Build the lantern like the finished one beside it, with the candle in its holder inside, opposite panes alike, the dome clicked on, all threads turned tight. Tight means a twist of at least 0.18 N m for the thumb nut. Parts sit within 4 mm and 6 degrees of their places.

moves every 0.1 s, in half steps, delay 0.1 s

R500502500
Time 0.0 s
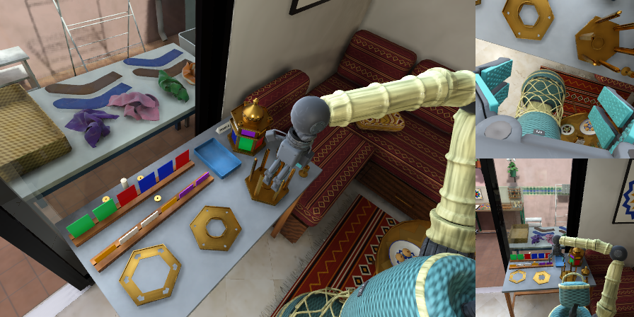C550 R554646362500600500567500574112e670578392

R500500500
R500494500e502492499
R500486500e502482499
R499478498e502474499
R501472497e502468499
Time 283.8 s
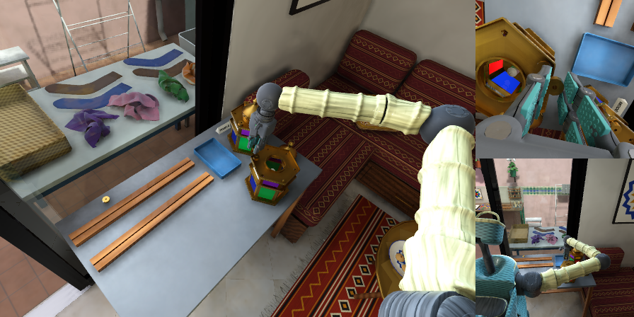C550 R547677419499600500426499567021e657598373

R600496512499466498500
R589500510499470498500
R573498509502474499500
R560498508502478499500
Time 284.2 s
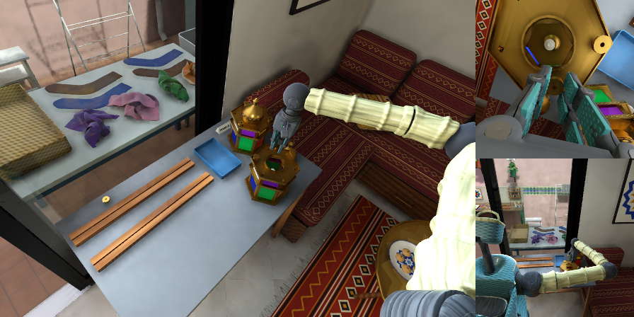C550 R567677422499600500412499548021e671601364

R549502505499484498500
R537508504499488498500
R521516503500492500500
R510522501500496500500
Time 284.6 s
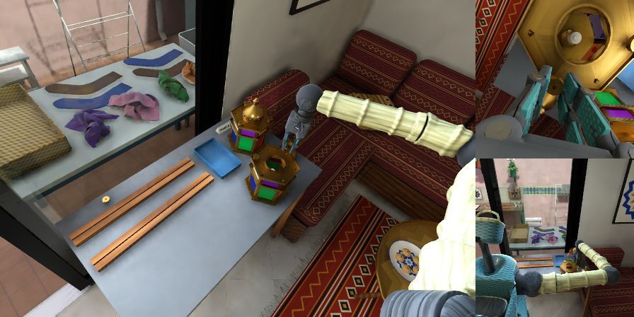C550 R575678423500600500408500539021e676602360

R502514499
hold
R499498498502500499500
hold
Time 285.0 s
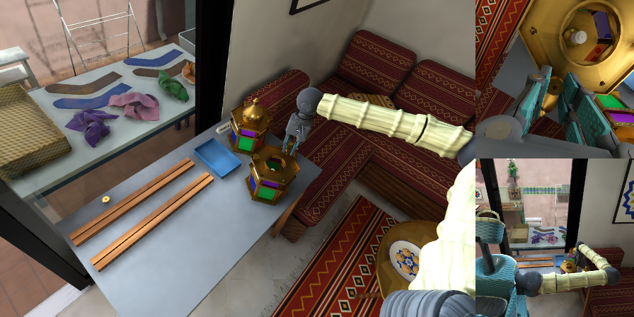C550 R576681423500600500408500538021e677603360

hold
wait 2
R498498497
R496498498
hold
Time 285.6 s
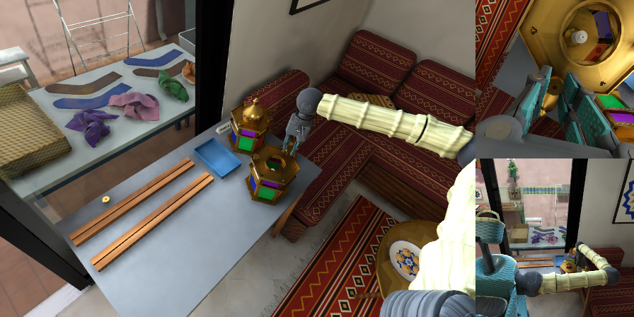C550 R576681423500600500408500538021e677603360

hold
hold
hold
R499502498
R497506499
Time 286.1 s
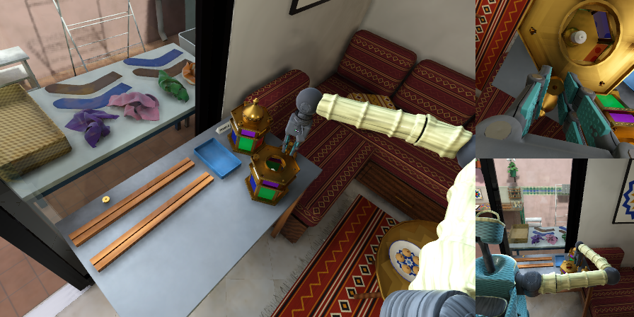C550 R576681423500600500408500538021e677603360

R498506501
R500506500
R499506498
R499506498
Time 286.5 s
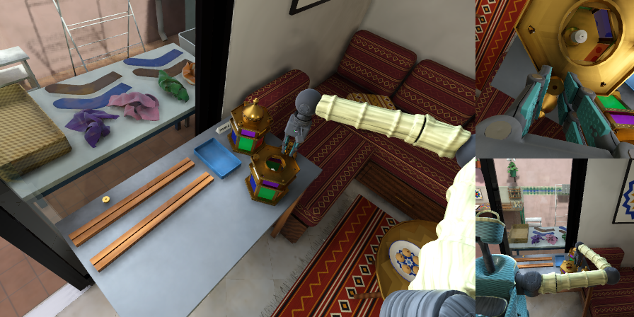C550 R576683423500600500408500538021e676603360

R499506498
R499506498
R499498498
hold
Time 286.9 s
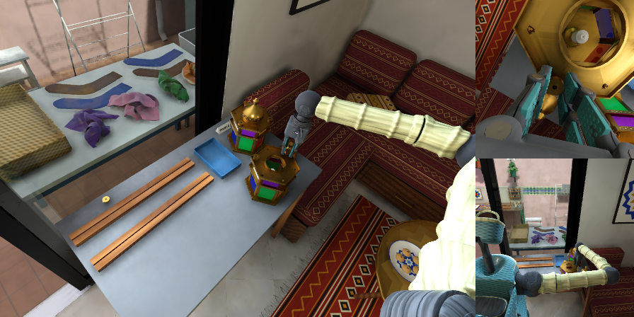C550 R576684423500600500408500538021e676603361

hold
hold
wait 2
R497498499500542500500
R497498499500584500500
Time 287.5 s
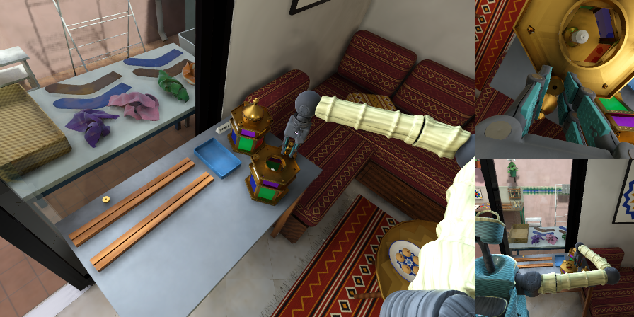C550 R576684423500600500408500538021e676603360

R497498499500598500500
R497498499500600500500
R499498498502600499500
R499498498502600499500
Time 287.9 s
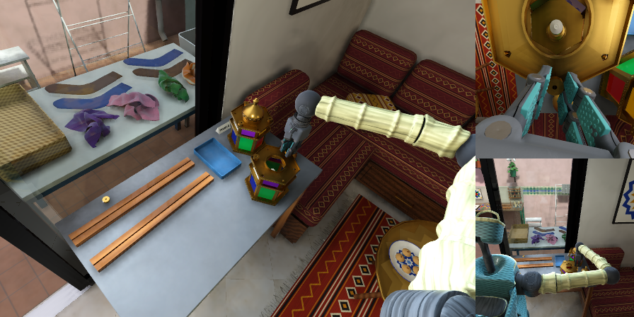C550 R576684423500600500462500593021e676603361

R497498499500600500500
R497498499501600502500
R497498499503600501500
R497498499500598500500
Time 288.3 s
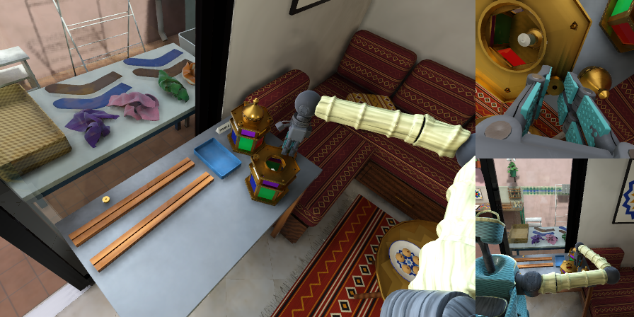C550 R576684423500600500537500593021e676602361

R497498499500598500500e501506502
R497498499502600499500
R499498498500600500500
R497498499501600502500
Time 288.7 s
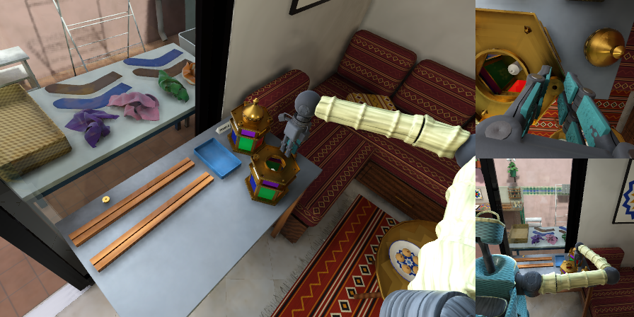C550 R576684423501600500591500541021e676603361

R497498499503600501500
R497498499502598499500
R497498499500598500500
R497498499501600502500
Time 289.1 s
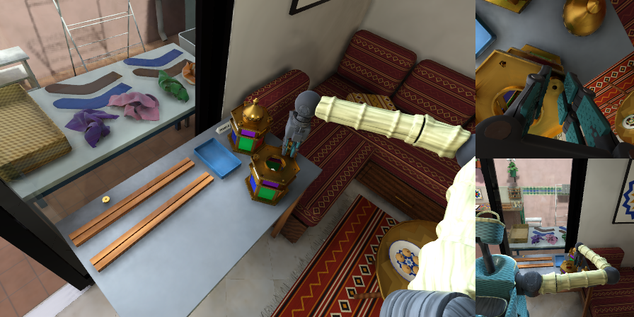C550 R576684423500600500594500467021e676603361

R499498498501600502500
R499498498500598500500
R497498499500598500500
R497498499502600499500
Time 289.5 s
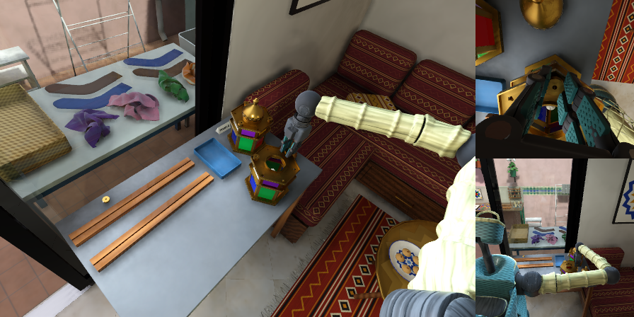C550 R576684423500600500546500411021e676602361

R497498499502596499500
R497498499501572502500
R497498499501542502511
R497498499500508500500
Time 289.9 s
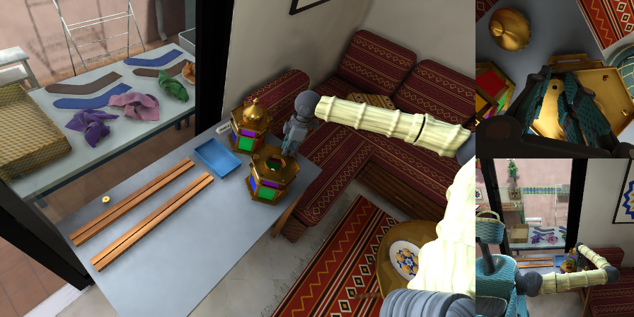C550 R576684423500600500486500401021e676602361

R499500498500480500500
R499500498500448500500
R500498500500418500500
R500498500500404500500
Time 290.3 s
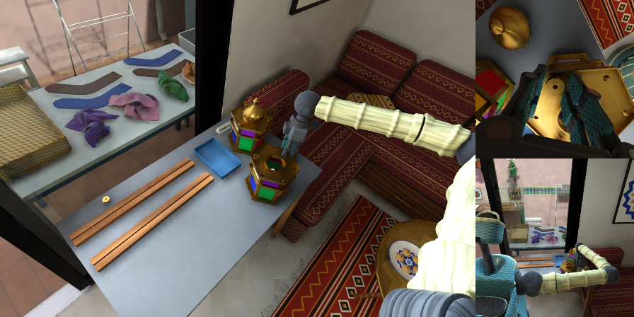C550 R575684423500600500511500401032e675602361

R499498498500402500500
R499498498500402500500
R501500497500402500500
R499500498500402500500
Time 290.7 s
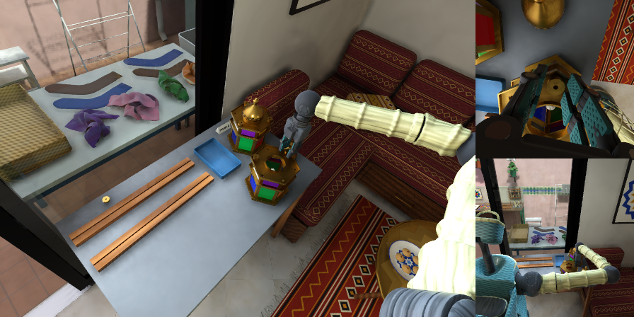C550 R575684423500600500570500428032e676601361

R499498498500402500500
R499498498500402500500
R499498498500402500500
R499498498500402500500
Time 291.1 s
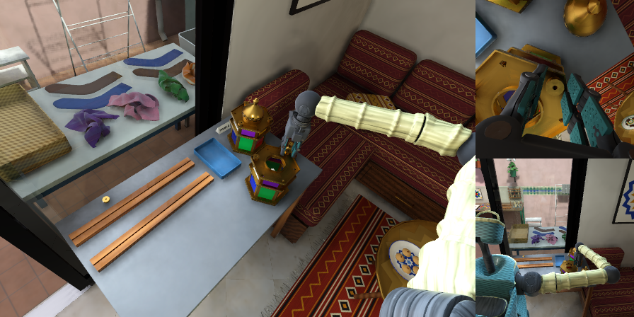C550 R575684423500600500600500505032e676601361

R499498498500402500500
R499500498500402500500
R499500498500402500500
R499498498500402500500
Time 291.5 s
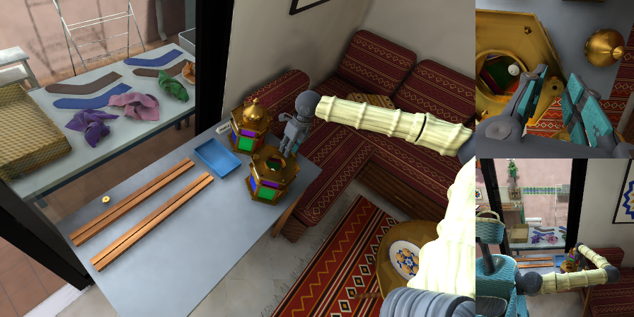C550 R575684423500600500576500565032e676601361

R499498498500402500500
R499498498500402500500
R499498498500402500500
R499498498500402500500
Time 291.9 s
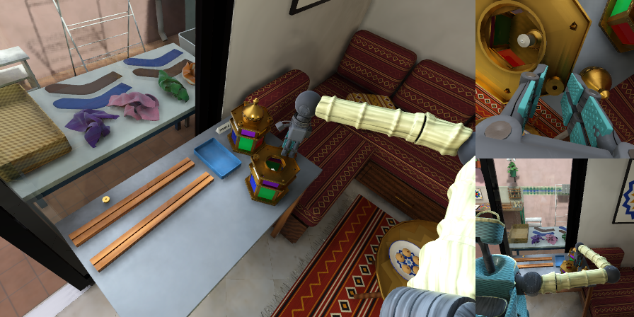C550 R575684423500600500501500600032e676600361

R499498498500402500500
R498498501502402499500
R500500500500402500500
R499500498500402500500
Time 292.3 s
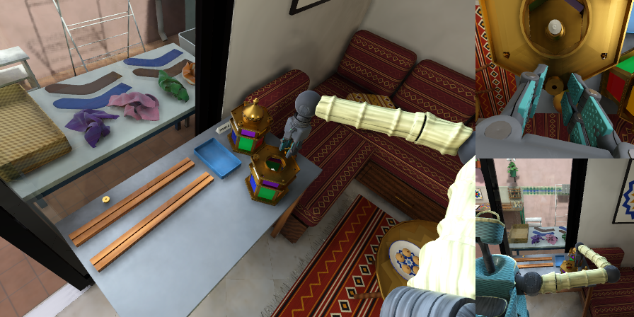C550 R575684423500600501432500573032e675600361

R499498498500402500500
R499498498500402500500
R499498498500402500500
R499498498500402500500
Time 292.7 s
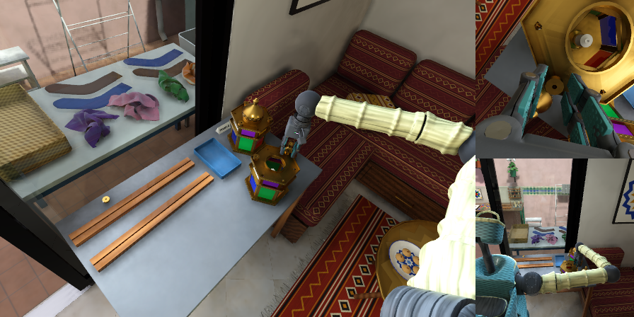C550 R576684423500600500400500507032e675599361

R499498498500402500500
R499500498500402500500
R499500498500420500500
R499498498500448500500
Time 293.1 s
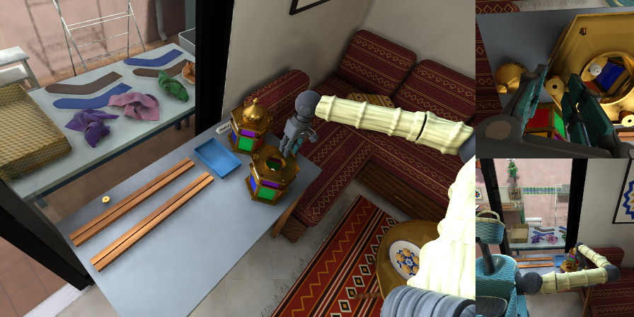C550 R575684423500600500417500444032e675599361

R499498498500472500500
R499498498
hold
R499498498500500500487
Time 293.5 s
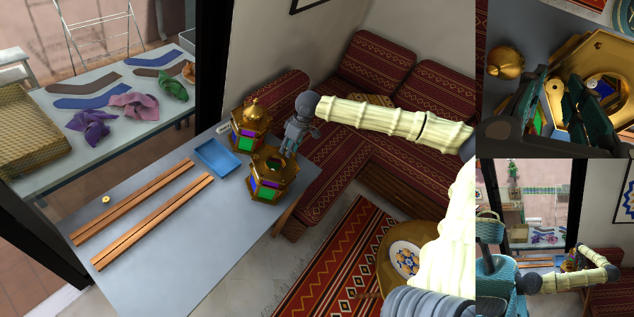C550 R575684423500600500434500425032e675599361

Re503524501
Re503524501
hold
hold
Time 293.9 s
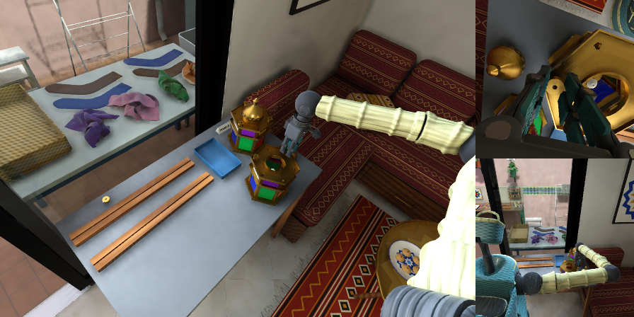C550 R576684423500600500434500425023e675599361

hold
R499498498502544499500
R499498498502586499500
R497498499500598500500
R497498499500600500500
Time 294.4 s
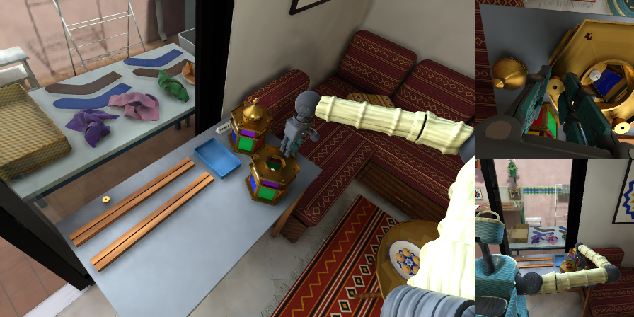C550 R576684423500600500409500458022e675599361

R497498499500600500500
R499498498500600500500
R499498498502600499500
R499498498502600499500
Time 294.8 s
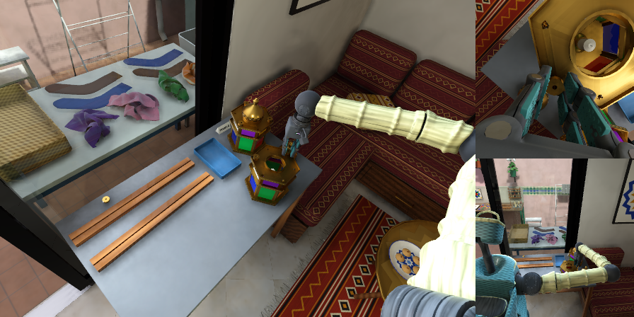C550 R576684423500600500403500524022e675598361

R497498499501600502500e502504499
R497498499501600502500
R497498499500600500500
R497498499500600500500
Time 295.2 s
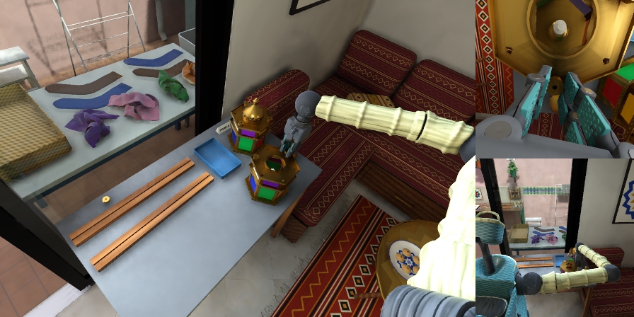C550 R576684423500600500455500589022e675598361

R497498499502600499500
R497498499502600499500e501508502
R497498499500600500500
R499498498501604502500
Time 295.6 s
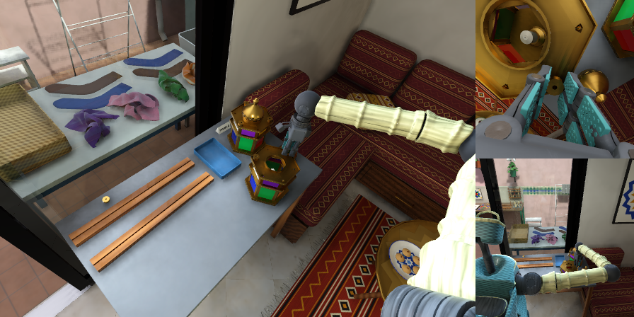C550 R576684423500600500529500596022e675599361

R499498498503602501500
R497498499500600500500
R497500499500600500500
R497500499500600500500
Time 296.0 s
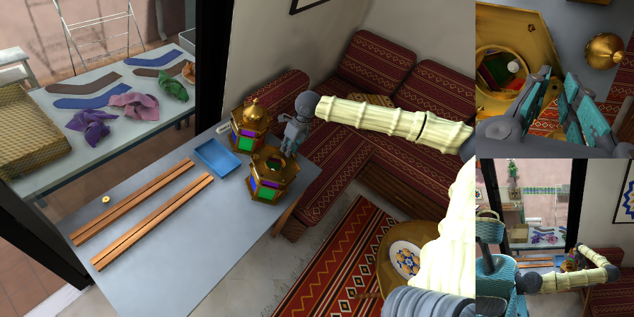C550 R576684423500600500583500556022e675599361

R499498498500600500500
R499498498502600499500
R499498498502600499500
R497500499501600502500
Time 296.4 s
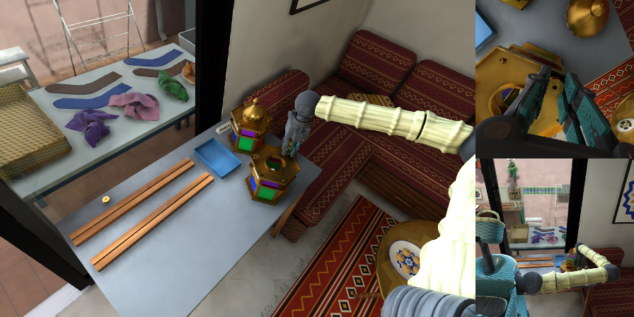C550 R576684423501600500596500473022e675598361

R497500499501600502500
R497498499500600500500
R497498499500600500500e498504501
R497498499500600500500
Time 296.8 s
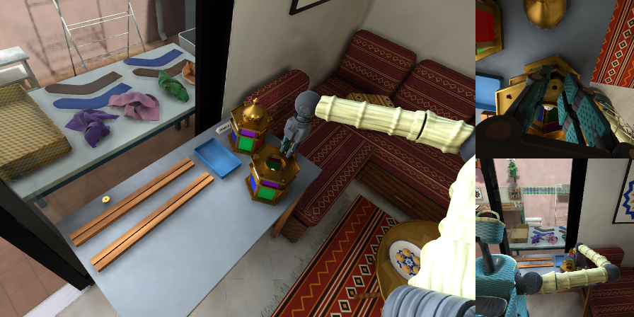C550 R576684423500600500550500414022e675598361

R499500498502600499500
R499500498503580501500
R497498499501550502511
R497498499500518500500
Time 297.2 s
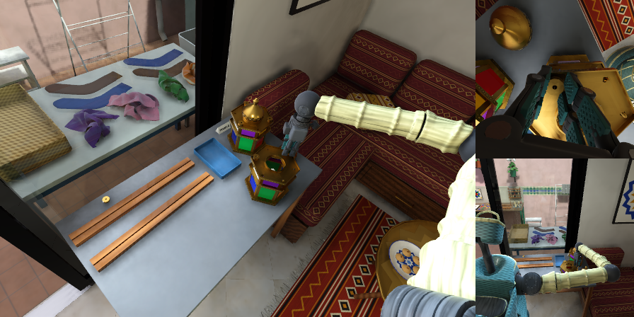C550 R576684423500600501487501401023e675598361

R500500500500490500500
R500500500500458500500
R499498498500424500500
R499498498500406500500
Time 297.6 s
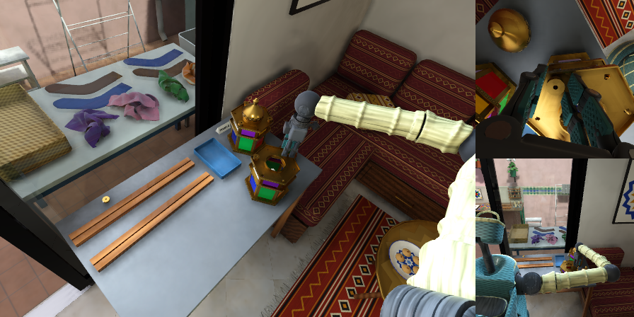C550 R575684423500600500506500400033e675598361

R499500498500402500500e500504500
R499500498500402500500
R501498497500402500500
R499498498500402500500
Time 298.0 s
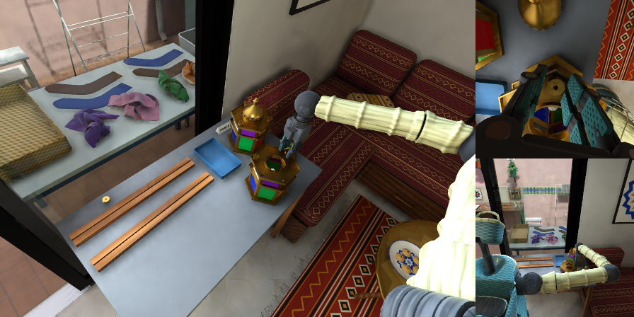C550 R575684423500600501572500431033e675598361

R499500498499402498500
R499498498499402498500
R499498498500402500500e502504499
R499498498500402500500
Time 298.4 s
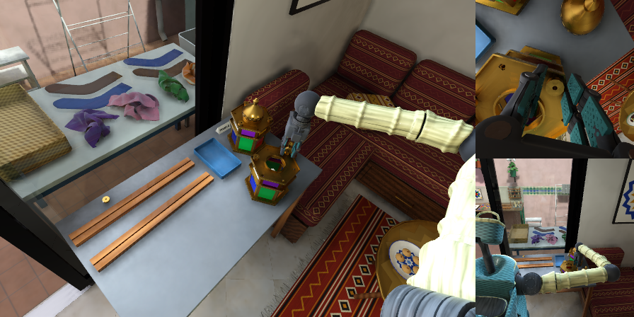C550 R575684423500600500600500499033e675598361

R499498498500404500500
R499498498500402500500
R499498498500402500500
R499498498500402500500
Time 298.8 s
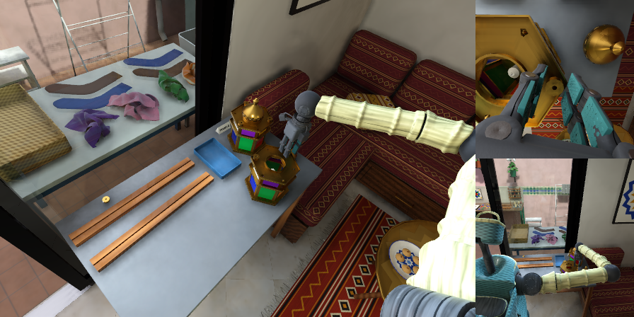C550 R576684423500600500579500561033e675598361

R499498498500402500500e501508502
R499500498500402500500
R500502500500398500500
R499500498500400500500
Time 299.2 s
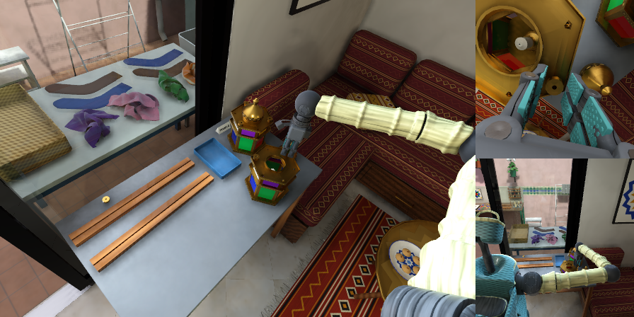C550 R576684423500600500507500600033e675599361

R499496498500402500500
R499498498500402500500
R499498498500402500500
R499498498500402500500
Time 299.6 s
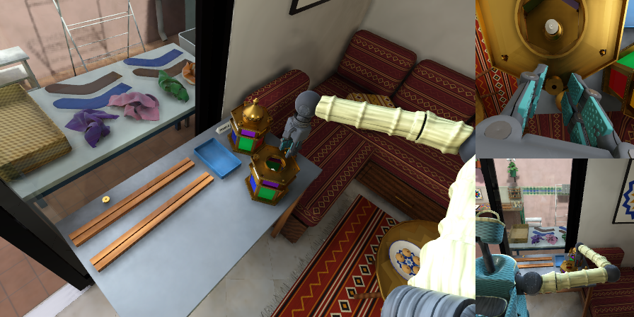C550 R576684423500600500437500577033e675598361

R499498498500402500500
R499498498500402500500
R499500498500402500500
R499500498500402500500e500506500
